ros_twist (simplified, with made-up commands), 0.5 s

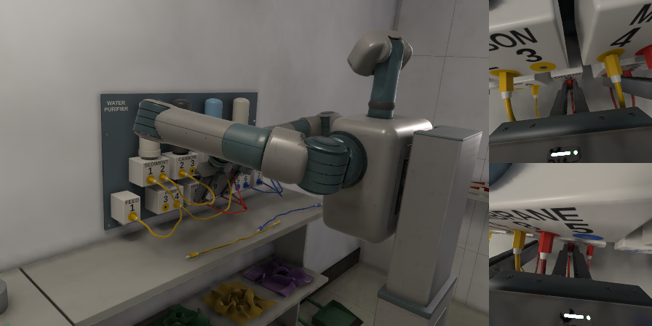R 643 -42 109, 36 38 -85, 1 -92 -40, 14. L 643 58 110, 48 -1 -88, -3 -100 0, 14. Camera -340 969 590, 63 -74 -25, -75 -66 6

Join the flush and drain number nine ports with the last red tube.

right_twist: {linear: {x: -0.016, y: 0.002, z: 0.000}, angular: {x: 0.01, y: 0.03, z: 0.01}}
right_gripper: {position: 0.000}
left_twist: {linear: {x: -0.018, y: -0.001, z: -0.001}, angular: {x: 0.00, y: 0.04, z: 0.00}}
left_gripper: {position: 0.000}
